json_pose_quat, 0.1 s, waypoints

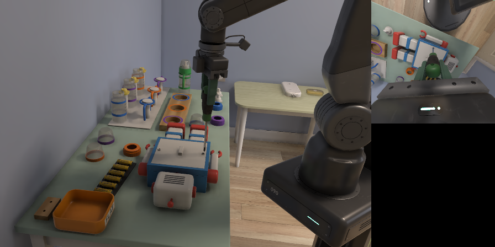R 277 -265 259, 0 0 -100, 22 97 0, 31. Base. Camera 776 386 585, -49 -75 -45, -85 53 4
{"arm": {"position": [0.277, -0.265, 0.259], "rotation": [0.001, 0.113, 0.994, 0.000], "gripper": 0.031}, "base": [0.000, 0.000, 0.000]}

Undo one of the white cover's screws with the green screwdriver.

{"arm": {"position": [0.277, -0.266, 0.259], "rotation": [0.000, 0.461, 0.887, 0.000], "gripper": 0.021}}
